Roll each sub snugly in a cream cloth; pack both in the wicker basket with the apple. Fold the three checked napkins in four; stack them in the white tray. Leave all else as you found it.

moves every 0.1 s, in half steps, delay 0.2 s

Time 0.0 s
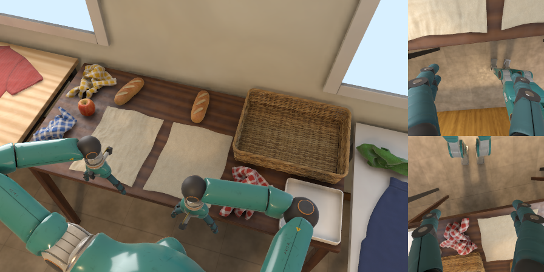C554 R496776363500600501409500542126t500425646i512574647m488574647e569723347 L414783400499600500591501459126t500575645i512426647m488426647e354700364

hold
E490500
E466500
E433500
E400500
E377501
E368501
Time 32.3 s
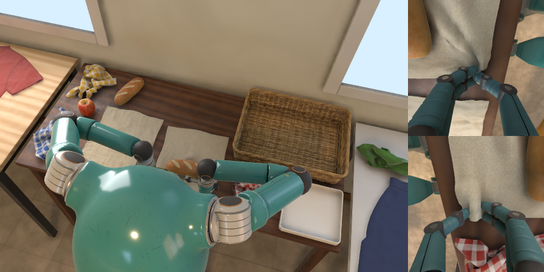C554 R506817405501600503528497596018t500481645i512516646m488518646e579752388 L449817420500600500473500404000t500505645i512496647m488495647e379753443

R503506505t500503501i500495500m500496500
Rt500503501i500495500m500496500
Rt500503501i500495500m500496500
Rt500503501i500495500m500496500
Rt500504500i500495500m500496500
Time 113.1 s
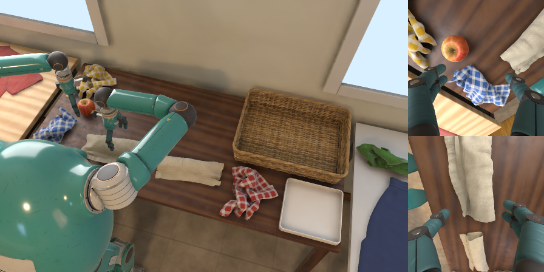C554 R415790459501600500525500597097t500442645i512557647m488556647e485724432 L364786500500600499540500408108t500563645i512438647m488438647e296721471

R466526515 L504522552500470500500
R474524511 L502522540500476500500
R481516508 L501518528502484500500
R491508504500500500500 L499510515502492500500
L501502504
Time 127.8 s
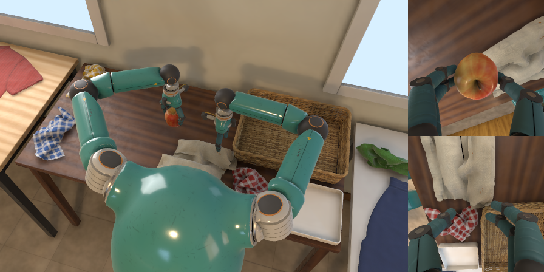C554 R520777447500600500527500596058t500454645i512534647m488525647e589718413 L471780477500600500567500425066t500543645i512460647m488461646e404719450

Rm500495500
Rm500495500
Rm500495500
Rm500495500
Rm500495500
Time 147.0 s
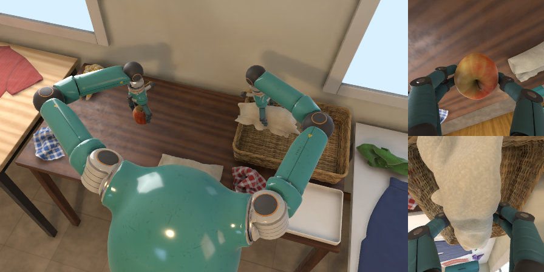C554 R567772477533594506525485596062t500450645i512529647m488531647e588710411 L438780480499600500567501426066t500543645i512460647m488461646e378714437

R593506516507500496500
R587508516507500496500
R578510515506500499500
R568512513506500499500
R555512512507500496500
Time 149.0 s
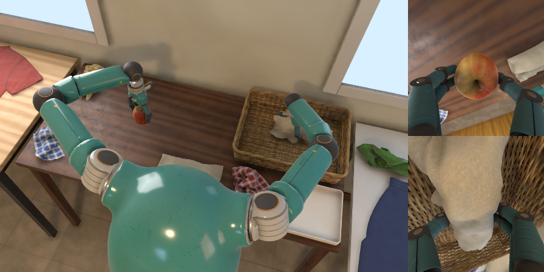C554 R610807486536591520524470592062t500450645i512529647m488531647e597730404 L438780480500600500567500426066t500543645i512460647m488461646e378714437

R495514485498500500500
R498508488
hold
R499504496
hold
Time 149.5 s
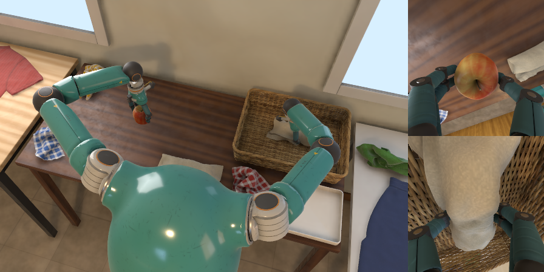C554 R609811483536591519524471593062t500451645i512529647m488531647e598732402 L438780480500600500567500426066t500543645i512460647m488461646e378714437

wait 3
R500502500t500507501i500496500m500495500
R500500500t500501501i500508501m500507501
R500498500t500494501i500521501m500520501
R502496500t500491500i500525499m500524499
R502496500t500490500i500520499m500520499
R500496500t500492499m500510498
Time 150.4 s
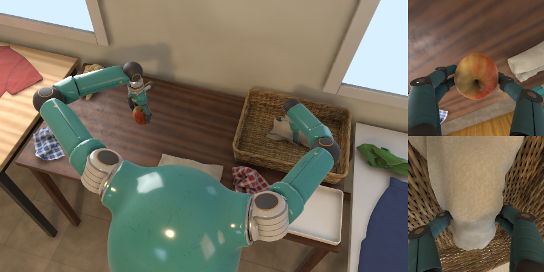C554 R609811483536592518524472593064t500452646i512532647m488534648e599732402 L438780479500600500567500426066t500543645i512460647m488461646e378714437

Rt500494499
R500498500t500498500
Rt500501500
Rt500503500
hold
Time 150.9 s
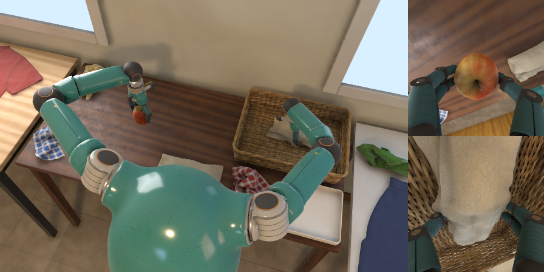C554 R609810483536592519524472593098t500440645i512556647m488556646e599731402 L438780480500600500567500426066t500543645i512460647m488461646e378714437

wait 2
R500494500500500502500
R498484498501500504500
R493472497499498506500
R489466494498498509500
R486460493500498510500e514470489
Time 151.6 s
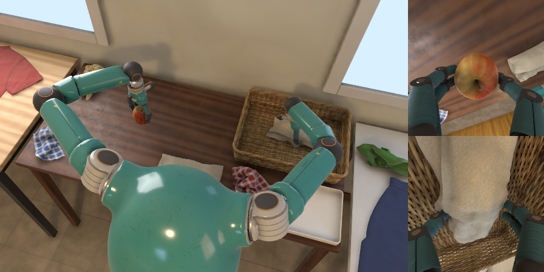C554 R609808482534592519525472593096t500443645i512556647m488556646e600730402 L438780480500600500567500426066t500543645i512460647m488461646e378714437

R486458491500498510500e516468487
R485454487496498513500
R480454482495496515500
R479446478495496517500
R476444472495498517500
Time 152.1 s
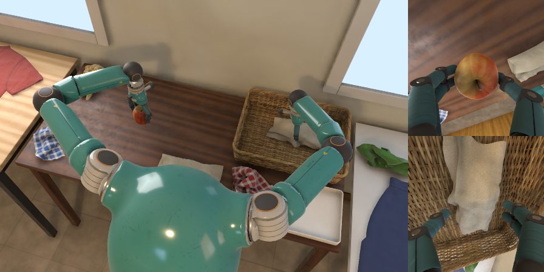C554 R605796480524595518525476594096t500443645i512556647m488556646e604723398 L438780480500600500567500426066t500543645i512460647m488461646e378714437

R471440465494498520500
R468440463494496520500
R473448469495498515500
R479464476496498511500
R489480486
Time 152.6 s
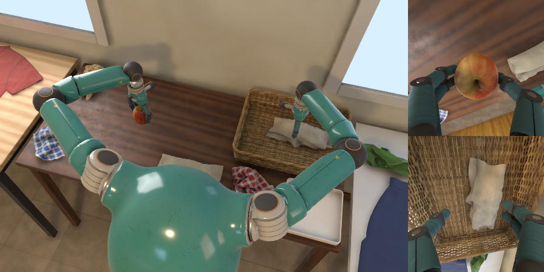C554 R597781471507599515525484596096t500443645i512556647m488556646e610716391 L438780480500600500567500426066t500543645i512460647m488461646e378714437

hold
R500500500
hold
hold
hold
R486504511501502494500t500508501i500492500m500490501
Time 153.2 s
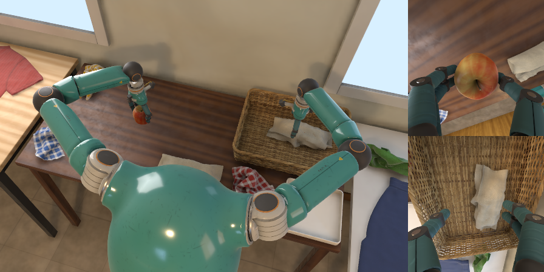C554 R595777469504599513525486596096t500443645i512556647m488556646e612714389 L438780480500600500567500426066t500543645i512460647m488461646e378714437

R470508522502504487500t500511501i500489500m500487501
R450514534504504481500t500511500i500489500m500487500e465498548
R439518543506504476500i500489500m500489500e449500561
R432520548505504473500t500504500i500495500m500496500e436506568
R432518550505506473500t500504500i500495500m500495500e426510570
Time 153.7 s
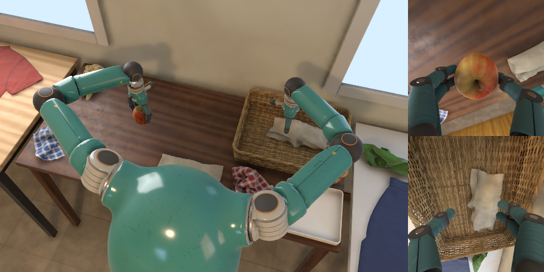C554 R587780474515598515526482595074t500453646i512546647m488544647e607714395 L438780480500600500567500426066t500543645i512460647m488461646e378714437

R432524548505506473500t500506500i500496500e417516567
R434520548505506473500t500499500m500496500e412514560
R446514537504504479500t500502500m500499500
R460512526503502485500t500502500i500498500m500498500
R482506514502502491500t500507499i500496499m500496499
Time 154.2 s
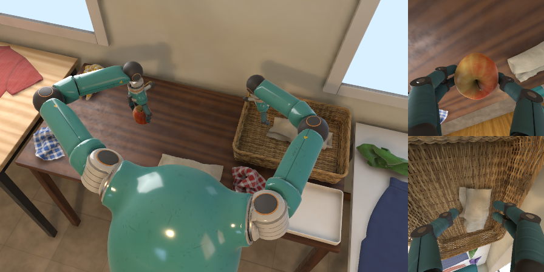C554 R570785487539591517525472593064t500458646i512539647m488538647e587717413 L438780480500600500567500426066t500543645i512460647m488461646e378714437

Rt500501500i500499500m500499500
R500500500t500501500i500501500m500501500
hold
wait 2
R486494491499498504500t500492500i500508500m500509500
R470486481498498509500t500483500i500516500m500517500
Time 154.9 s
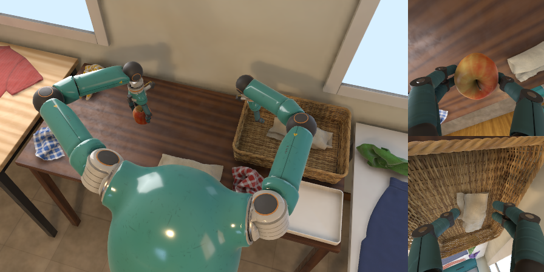C554 R567786490544588517525470592059t500461646i512538647m488537647e579719417 L438780480500600500567500426066t500543645i512460647m488461646e378714437

R449478471496498513500t500483500i500517500m500517500
R437476461493498516500
R430476457493496518500
R430478455493496518500
R430482455491496518500e502490498
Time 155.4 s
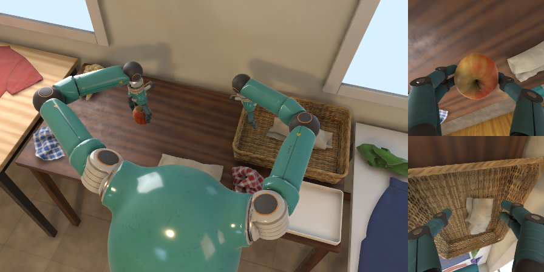C554 R557782484536592516525475593092t500445646i512554647m488554647e581716416 L438780480500600500567500426066t500543645i512460647m488461646e378714437

R430486457492498520500e498492500
R430490457492498520500
R430494455491496518500
R430496455493498516500
R430500453494500513500
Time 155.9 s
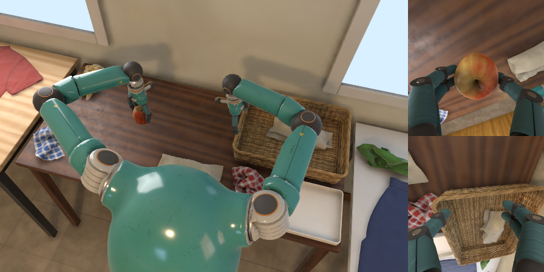C554 R539778473520597511526484595095t500443646i512556647m488555647e581715416 L438780480500600500567500426066t500543645i512460647m488461646e378714437

R425504450496500509500
R423506450495500507500
R422510448495500507500e468506514
R422514448495502507500
R425516450495502507500
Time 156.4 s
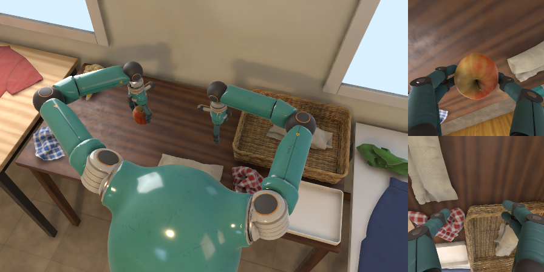C554 R519778460509599506526492596095t500443646i512556647m488555647e577717418 L438780480500600500567500426066t500543645i512460647m488461646e378714437

R429520451495500507500
R438524453495500507500
R444528456495500507500
R451536461
R461546467498500502500
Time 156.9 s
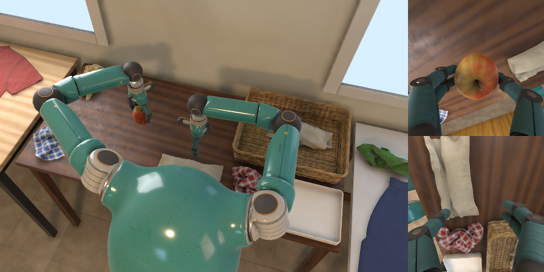C554 R499782446503600502526497596095t500443646i512556647m488555647e567722421 L438780480500600500567500426066t500543645i512460647m488461646e378714437

R473548477
R484544483
R492526491
hold
hold
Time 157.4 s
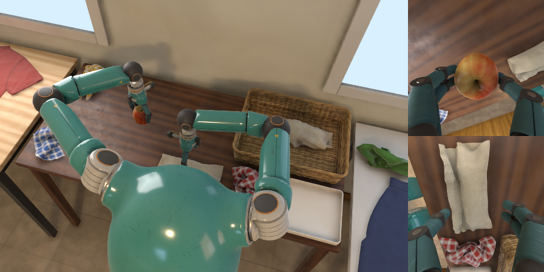C554 R489793438501600500527500596095t500443646i512556647m488555647e561729422 L438780480500600500567500426066t500543645i512460647m488461646e378714437

hold
R500512502t500503500i500499500m500499500
R499524504t500507500i500497500m500496500
R497536505500498500500t500502500i500499500m500499500e493514497
R495540505t500504500i500497500m500497500e491516498
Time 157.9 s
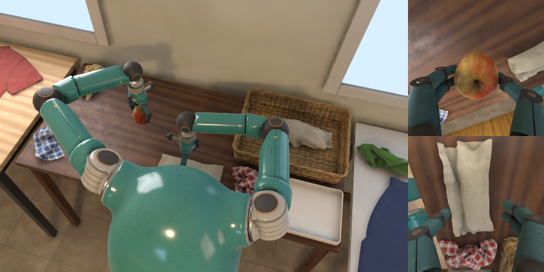C554 R488796437500600500527500596095t500444646i512556647m488555647e561731422 L438780480500600500567500426066t500543645i512460647m488461646e378714437

R497542505t500499500m500499500e493520497
R498540500500498502500t500501500m500497500e495522497
R500534500t500499500m500499500
R500534500
R500532500
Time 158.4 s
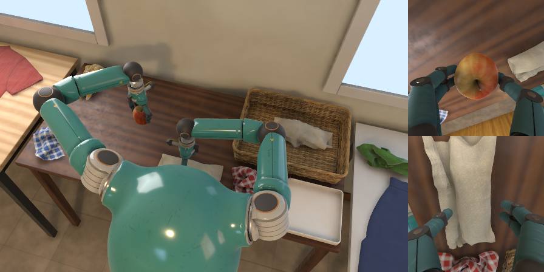C554 R487808438500600500525500597087t500448646i512553647m488552647e559736421 L438780480500600500567500426066t500543645i512460647m488461646e378714437

R498528500
R500520500
R500512500
R500506500
hold
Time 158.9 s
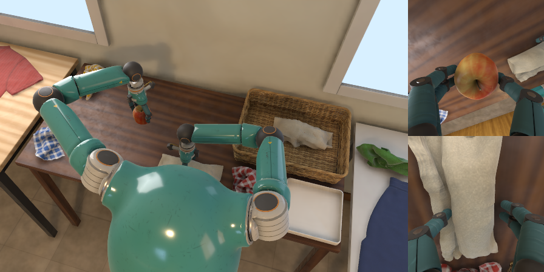C554 R487815438500600500525500597088t500447646i512552647m488552647e558740420 L438780480500600500567500426066t500543645i512460647m488461646e378714437

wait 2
Rt500504500i500495500m500495500
hold
Rt500504500i500495500m500495500
Rt500503500i500495500m500495500
Ri500495500m500495500
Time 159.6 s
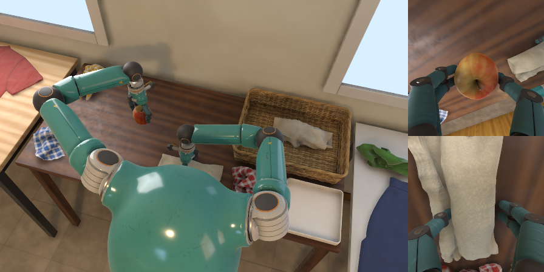C554 R487815438500600500525500597081t500450646i512549647m488548647e558741420 L438780480500600500567500426066t500543645i512460647m488461646e378714437

Rt500502500i500495500m500495500
Rt500503500i500495500m500495500
Rt500503500i500495500m500495500
Rt500504500i500495500m500495500
Ri500495500m500495500
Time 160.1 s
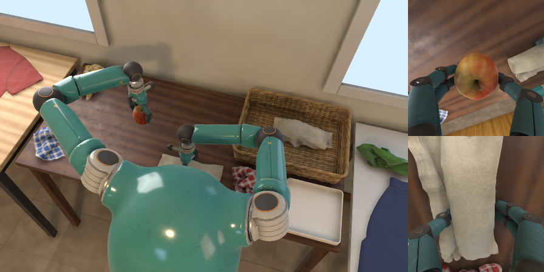C554 R487815438500600500525500597071t500454646i512542647m488541647e558741420 L438780480500600500567500426066t500543645i512460647m488461646e378714437

Rt500505500i500495500m500495500
Ri500495500m500495500
Ri500495500m500495500
Rt500500499
Ri500495500m500495500
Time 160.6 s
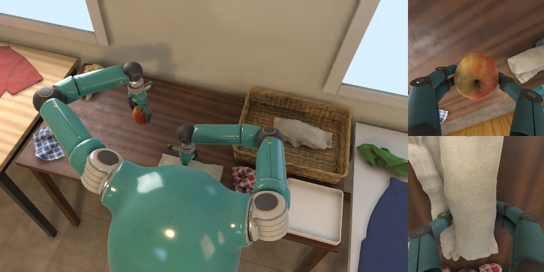C554 R487815438500600500525500597065t500455646i512538647m488538647e558741420 L438780480500600500567500426066t500543645i512460647m488461646e378714437

Rm500495500
Ri500495500m500495500
Rt500502501i500494500m500495500
Rt500502501m500495500
Rt500502500i500494499m500494499
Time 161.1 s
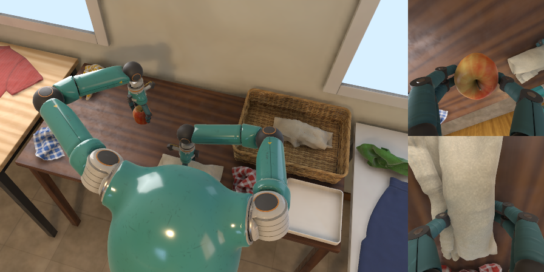C554 R487815439500600500525500597066t500452645i512536647m488535647e558741420 L438780480500600500567500426066t500543645i512460647m488461646e378714437

Rt500502500i500494499
Rt500502500i500494499m500494499
hold
Ri500494500m500495500
Rm500495500
Rm500495500
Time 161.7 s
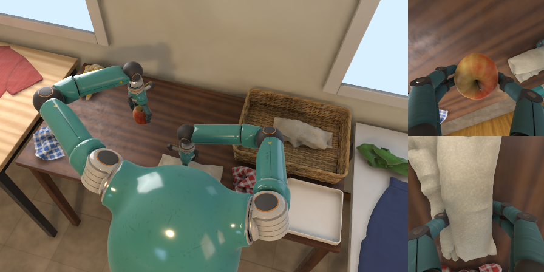C554 R487815438500600500525500597066t500450645i512533647m488532647e558741420 L438780480500600500567500426066t500543645i512460647m488461646e378714437

Rt500503500i500493499m500494499
hold
Rm500494499
Ri500498499
Rm500494500
hold
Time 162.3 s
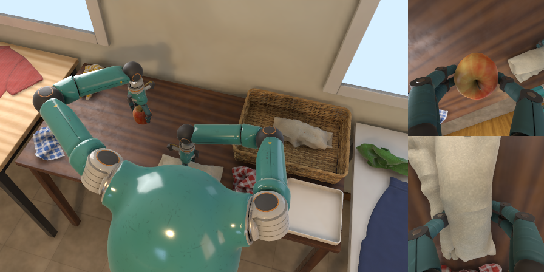C554 R487815438500600500525500597066t500448645i512531647m488530647e558741420 L438780480500600500567500426066t500543645i512460647m488461646e378714437

Rt500507501i500496499m500497499
Rt500511501i500493499m500494498
hold
Rt500511500
hold
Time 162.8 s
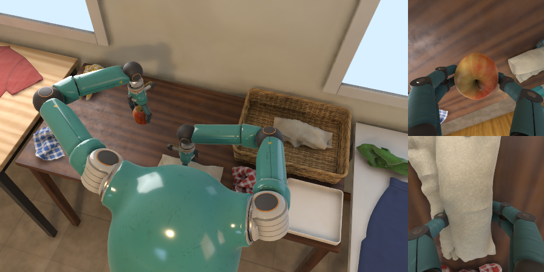C554 R487815438500600500525500597066t500449645i512532647m488531647e558741420 L438780480500600500567500426066t500543645i512460647m488461646e378714437

hold
R500494500t500504500i500498499m500498499
R500488500t500507500i500495499m500495499
R500480502t500510500i500494499m500493499
R502472502
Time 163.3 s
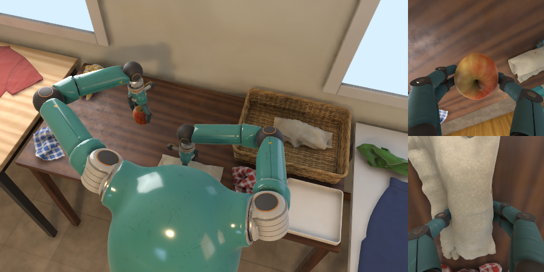C554 R487815438500600500525500597065t500450645i512532647m488533647e558741420 L438780480500600500567500426066t500543645i512460647m488461646e378714437

R502466502
R500464502
R501460504
R502456508
R504452511
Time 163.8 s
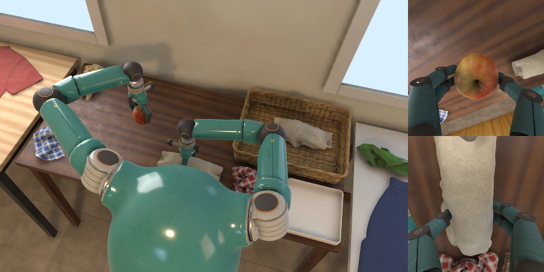C554 R487806439500600500525500597064t500451645i512532647m488533647e559737421 L438780480500600500567500426066t500543645i512460647m488461646e378714437

R507448517
R512444522e507460505
R513442526i500494499
R512450522
R509464516
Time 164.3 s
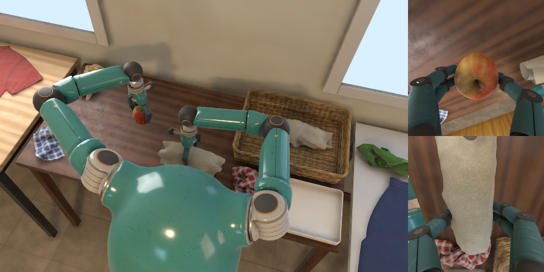C554 R489793443500600500525500597063t500451645i512532647m488532647e561729422 L438780480500600500567500426066t500543645i512460647m488461646e378714437

R506480509500500498500
R501490504
hold
R500500500i500494499
hold
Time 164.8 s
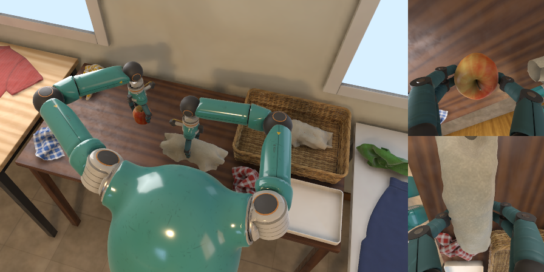C554 R491786446500600500525500597063t500452645i512531647m488532647e562724422 L438780480500600500567500426066t500543645i512460647m488461646e378714437

hold
hold
R500502500
hold
hold
hold
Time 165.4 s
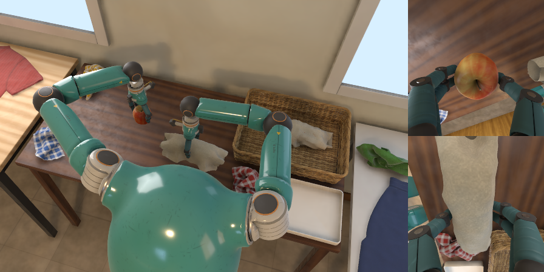C554 R491786446500600500525500597063t500452645i512531647m488532647e562724422 L438780480500600500567500426066t500543645i512460647m488461646e378714437

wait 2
R507482505
R515464513
R527444521
R536434526
R544440528
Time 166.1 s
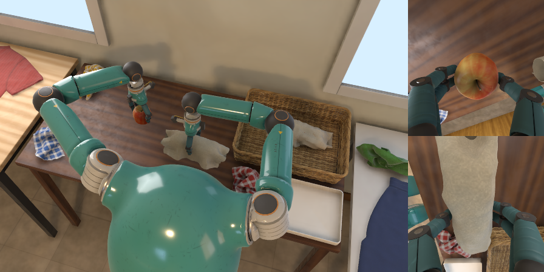C554 R493781448500600500525500597063t500452645i512531647m488532647e563722422 L438780480500600500567500426066t500543645i512460647m488461646e378714437

R548458525
R556480524
R562492523500502500500
R571500521
R581500519e555494477
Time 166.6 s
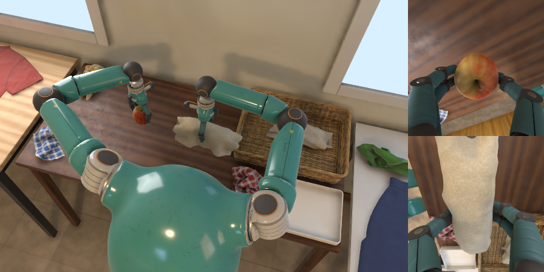C554 R504770454500600500525500597063t500452645i512531647m488532647e571715420 L438780480500600500567500426066t500543645i512460647m488461646e378714437

R589500517e558492472
R594500514
R598500513
R602500512500502498500
R606498512
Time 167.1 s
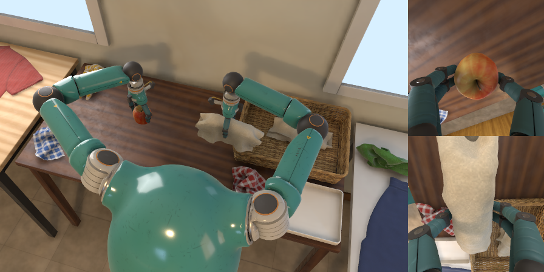C554 R529770459499600500526500597063t500452645i512531647m488532647e586715413 L438780480500600500567500426066t500543645i512460647m488461646e378714437

R608500511
R606500512
R604500510
R602500509e534492467
R598500509e529490470
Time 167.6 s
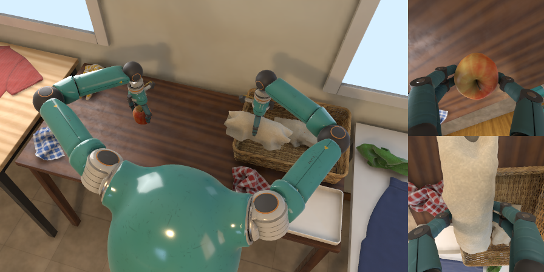C554 R555770462500600500527500596063t500452645i512531647m488532647e600715403 L438780480500600500567500426066t500543645i512460647m488461646e378714437

R591498508
R585500510
R585508510502502498500
R588518511504502497500
R585530510504500497500
